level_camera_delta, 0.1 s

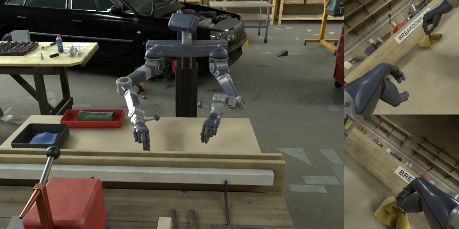R -131 841 1405, 15 77 -63, 17 -64 -75, 0, tips 14 40 125, 23 49 125, 4 51 126, -10 43 56, -22 42 51. L 165 856 1510, -14 94 -31, 39 34 86, 30, tips 15 -24 124, 24 -69 125, 6 -69 125, -10 -40 66, -22 -39 60. Base. Camera 1744, 0 43 90, 100 1 0

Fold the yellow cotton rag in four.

R501490506504500501500t504528488i497486494m501487492r500500500l500500500 L500500500500500500499t500500500r500500500l500500500 B500500500
